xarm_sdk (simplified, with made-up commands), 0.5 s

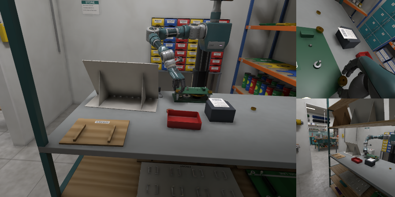R 516 -359 81, 1 0 -100, 85 52 1, 35, tips 14 22 124, 23 71 125, 7 72 126, -10 40 66, -22 39 59. Base. Camera 1533 -607 455, -92 6 -39, 5 100 2
arm.set_servo_cartesian([516.5, -359.5, 81.3, 179.6, 0.5, 121.6])
arm.set_gripper_position(309)
arm.move_thumb(14.5, 21.7, 124.4)
arm.move_index(23.2, 71.3, 125.2)
arm.move_middle(6.6, 71.9, 125.5)
arm.move_ring(-10.1, 39.7, 65.6)
arm.move_little(-21.7, 39.3, 59.3)
base.move(0.0, 0.0, 0.0)

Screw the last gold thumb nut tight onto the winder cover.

arm.set_servo_cartesian([521.1, -340.4, 115.9, 179.7, 0.4, 133.7])
arm.set_gripper_position(312)
arm.move_thumb(14.6, 21.7, 124.4)
arm.move_index(23.2, 71.2, 125.2)
arm.move_middle(6.5, 71.2, 125.4)
arm.move_ring(-10.2, 40.1, 65.3)
arm.move_little(-21.3, 39.3, 59.7)
base.move(-0.1, 0.0, 0.0)
